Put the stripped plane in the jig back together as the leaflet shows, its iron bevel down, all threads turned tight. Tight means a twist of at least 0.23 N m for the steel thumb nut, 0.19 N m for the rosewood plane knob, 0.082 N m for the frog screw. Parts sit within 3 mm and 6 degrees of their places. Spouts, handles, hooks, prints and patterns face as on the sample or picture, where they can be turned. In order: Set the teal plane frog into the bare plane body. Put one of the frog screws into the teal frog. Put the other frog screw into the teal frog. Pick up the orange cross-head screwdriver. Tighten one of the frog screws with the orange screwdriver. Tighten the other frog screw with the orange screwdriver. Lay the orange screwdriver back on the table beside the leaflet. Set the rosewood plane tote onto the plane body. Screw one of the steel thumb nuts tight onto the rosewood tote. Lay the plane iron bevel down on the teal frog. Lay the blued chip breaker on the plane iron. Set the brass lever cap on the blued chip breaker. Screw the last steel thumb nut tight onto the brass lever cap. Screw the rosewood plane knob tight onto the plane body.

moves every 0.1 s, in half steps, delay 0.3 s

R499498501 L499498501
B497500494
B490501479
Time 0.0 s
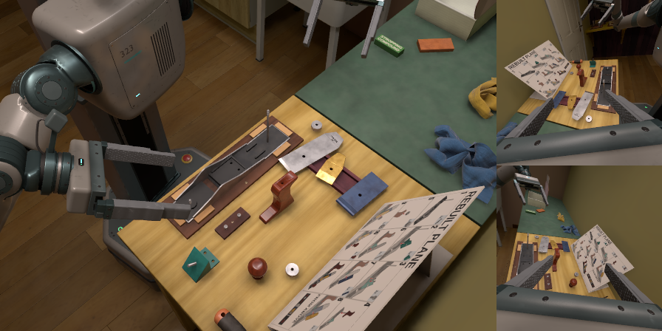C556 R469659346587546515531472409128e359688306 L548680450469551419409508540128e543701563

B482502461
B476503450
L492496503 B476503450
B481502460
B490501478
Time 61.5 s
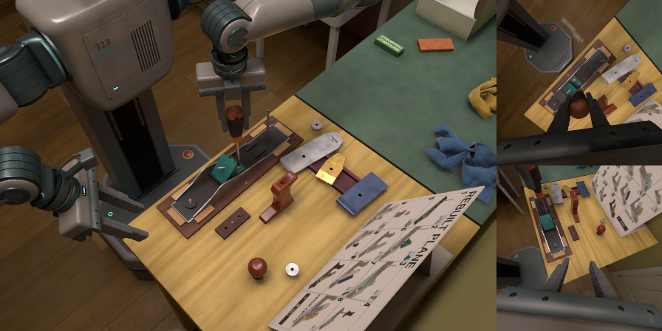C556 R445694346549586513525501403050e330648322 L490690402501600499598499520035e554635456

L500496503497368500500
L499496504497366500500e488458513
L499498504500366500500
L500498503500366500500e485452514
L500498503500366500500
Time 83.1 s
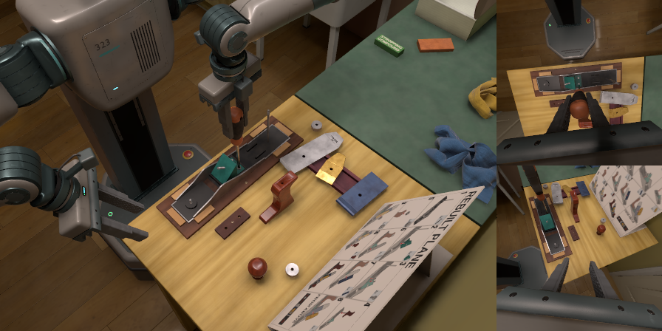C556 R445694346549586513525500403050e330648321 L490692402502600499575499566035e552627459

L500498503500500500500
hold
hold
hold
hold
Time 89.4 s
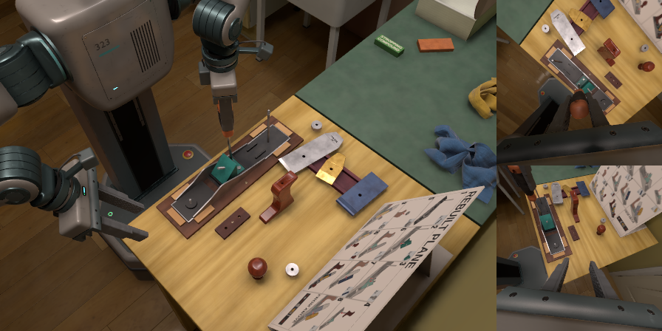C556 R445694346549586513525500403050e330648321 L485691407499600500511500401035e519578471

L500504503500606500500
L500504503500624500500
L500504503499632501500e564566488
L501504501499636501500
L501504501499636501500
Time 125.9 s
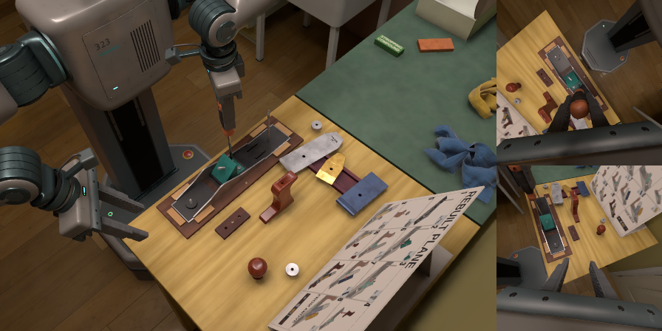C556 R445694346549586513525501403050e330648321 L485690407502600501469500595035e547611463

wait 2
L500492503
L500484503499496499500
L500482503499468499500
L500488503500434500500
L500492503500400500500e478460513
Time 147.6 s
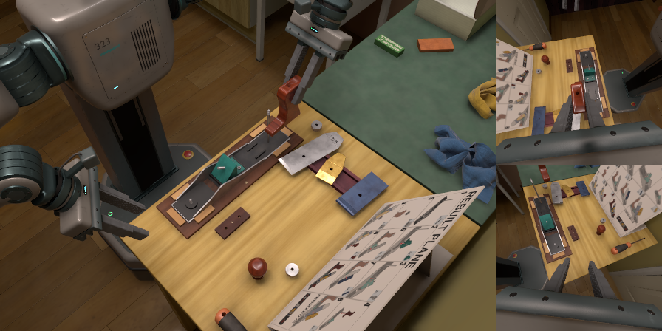C556 R445694346549587513525500403046e331652320 L520683416464587465430500572025e563636521

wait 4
L493498507
L485498516
L471498530
L461498541
L456500547499500501500
L457502545
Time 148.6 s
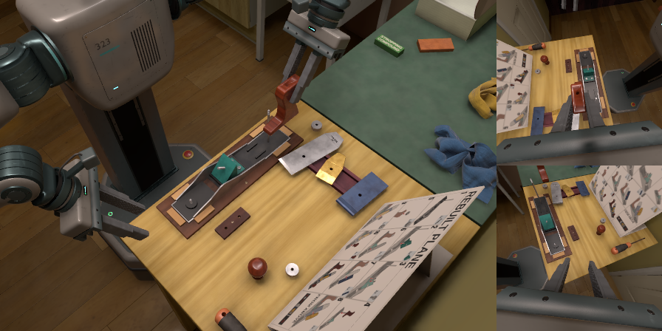C556 R445694346549587513525500403046e331652320 L518683417464587465430500571025e562636522

L468508533
L483512519
hold
L497504503
hold
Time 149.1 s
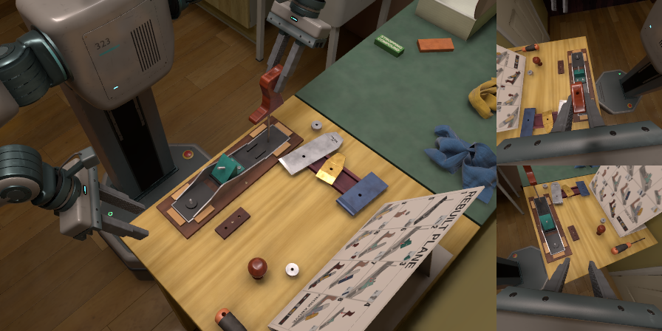C556 R445694346549586513525500403046e331652320 L510684426464586464430500571025e561637529

hold
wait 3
L499500501
L499504501
L499508501
L499510501e500498500
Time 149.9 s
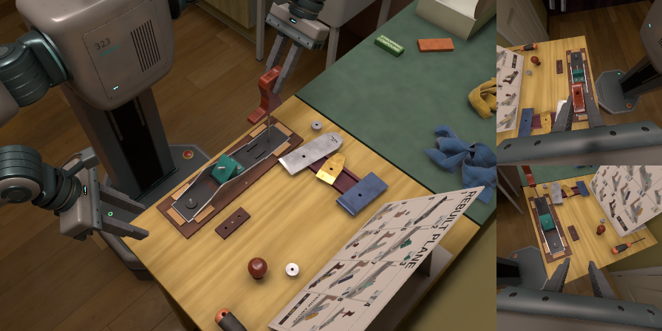C556 R445694346549587513525500403046e331652320 L510686426464586465430500571025e561638530

L500512503
L500510503
L499510501
hold
hold
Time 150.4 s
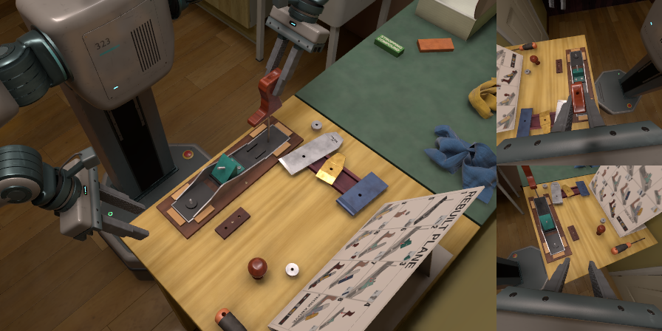C556 R445694346549587513525500403046e331652320 L510687426464586465430500571025e561638530

hold
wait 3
L497496500
hold
hold
L497506500
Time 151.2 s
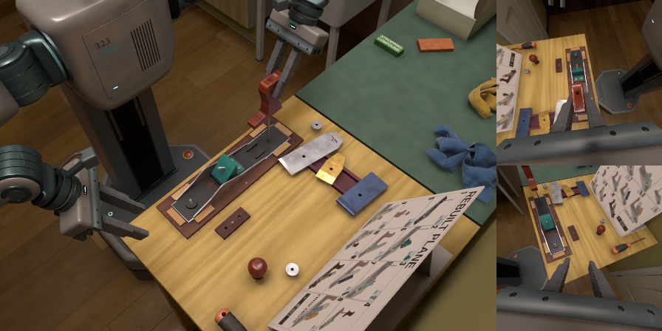C556 R445694346549587513525500403046e331652320 L510689426464586465430500571025e561639530

L499518501
L499536501
L499548501
L497558500
L497560500
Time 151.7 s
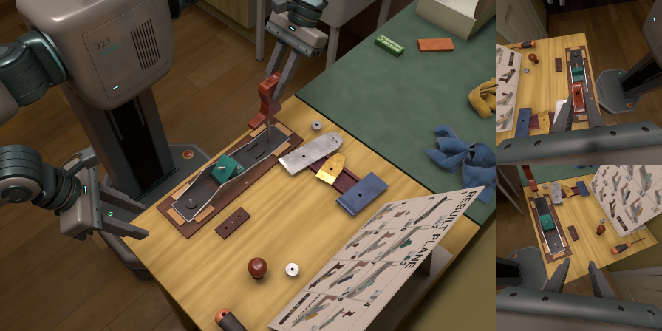C556 R445694346549587513525500403046e331652320 L510691426464586465430500571025e562639530

L497560500
L497560500e504520498
L499560501
L499558501
L499546501
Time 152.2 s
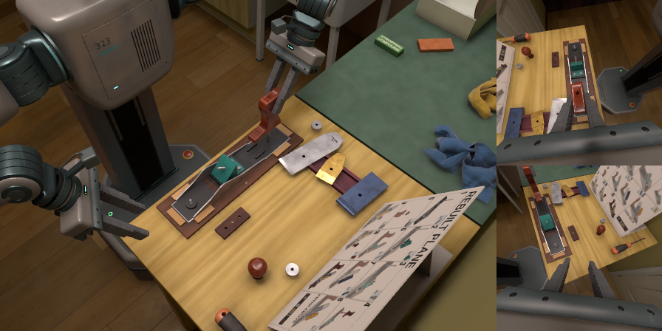C556 R445694346548587513525500403046e331652320 L510704426464586465430500571025e563645529

L499534501
hold
L499506501
hold
hold
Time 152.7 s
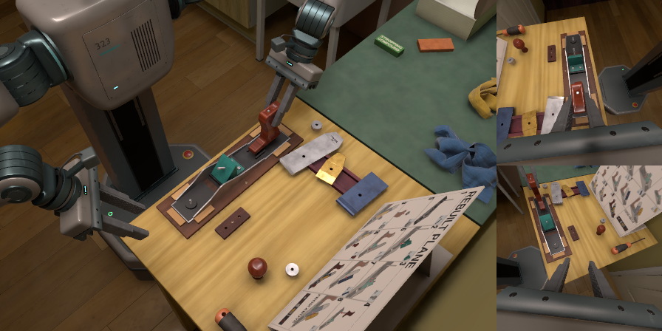C556 R445694346549587513525500403046e331652320 L510716426464586465430500571025e563649529

hold
L499500501
L499504501
L499506501
L499508501
L499510501
L499512501
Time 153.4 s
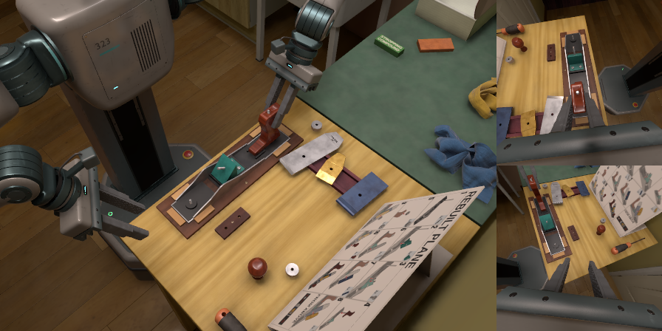C556 R445694346549587513525500403046e331652320 L510717426464586465430500571025e564650529

L499508501
hold
L499504501
hold
L499498501
hold
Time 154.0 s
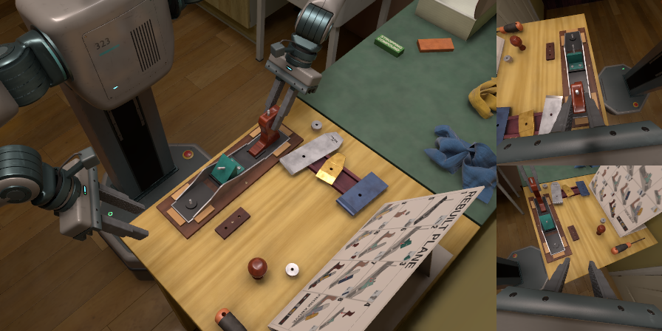C556 R445694346549586513525500403046e331652320 L510719426464586465430500572025e564651529

hold
hold
hold
hold
L499498501500498500516
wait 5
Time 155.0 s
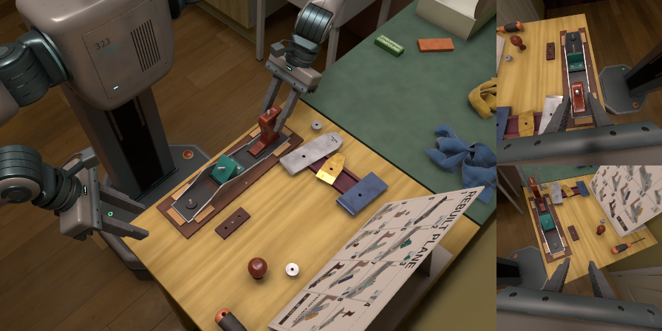C556 R445694346549587513525500403046e331652320 L510718426464586465430500571041e564651529

L503490505
L509476511
L518454522499502499500
L526436528
L532424531503496497500
L536426529508490497500
L540458522515480495500
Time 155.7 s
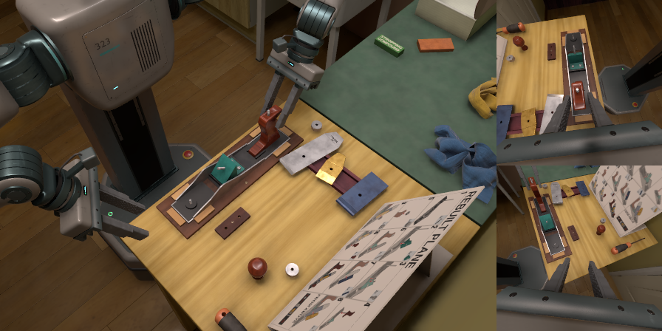C556 R445694346549587513525500403046e331652320 L511715427464586464430500571041e563650532

L545496516521472492500
L546532511523466489500e504482480
L547550510523462489500
L546556511523462489500
L545558513526462489503
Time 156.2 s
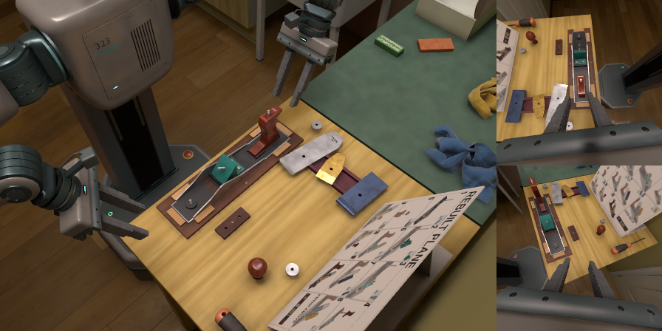C556 R445694346549586513525500403046e331652320 L520704433470590467423497564041e561646537

L545558513526462489500
L546558514525462487500
L546556514525462487500e512498457
L545554516523462489500e508492451
L541550515523466489500e510494453
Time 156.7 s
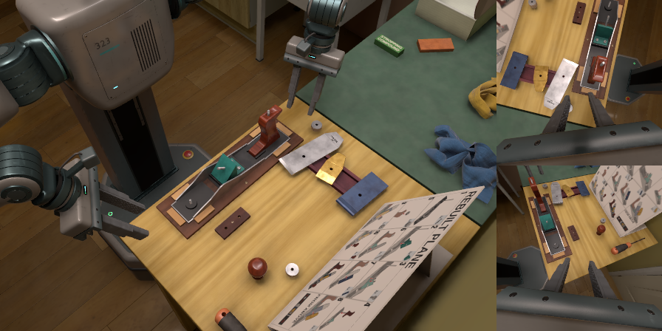C556 R445694346549587513525500403046e331652320 L529714435484596478409495541044e562645531

L535546512519470490500
L526534510515478492500
L517522507511484494500
L509510505
hold
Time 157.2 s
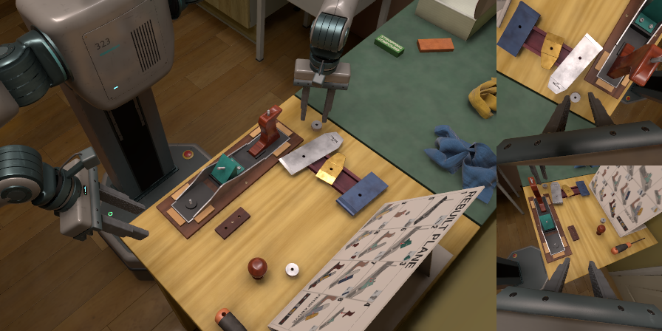C556 R445694346549587513525500403046e331652320 L540728438497600495401498510044e565645521

hold
hold
L499504501
L500512503
L502524504
L503532503
